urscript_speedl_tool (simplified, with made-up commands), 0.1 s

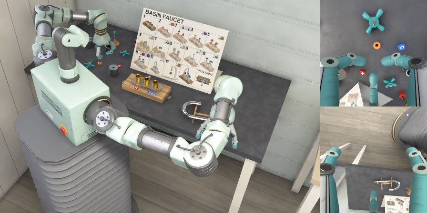R 264 1097 961, 0 100 0, -67 0 74, 142, tips 0 -82 147, 71 41 147, -71 41 147. L -274 1297 1694, 0 100 0, -70 0 72, 36, tips 0 26 133, 23 -13 133, -22 -13 132. Base. Camera 2205, 2 71 71, 100 -3 0

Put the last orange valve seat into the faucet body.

right: speedl(in_tool([0.000, 0.000, 0.000, 0.00, 0.00, 0.00]), a=5)
right: rq_move(0)
right: set_thumb([0.000, 0.000, 0.000])
right: set_index([0.000, 0.000, 0.000])
right: set_middle([0.000, 0.000, 0.000])
left: speedl(in_tool([-0.005, 0.008, 0.007, 0.01, 0.04, -0.08]), a=5)
left: rq_move(190)
left: set_thumb([0.000, 0.000, 0.000])
left: set_index([0.000, 0.000, 0.000])
left: set_middle([0.000, 0.000, 0.000])
set_base([0.000, 0.000, 0.00])
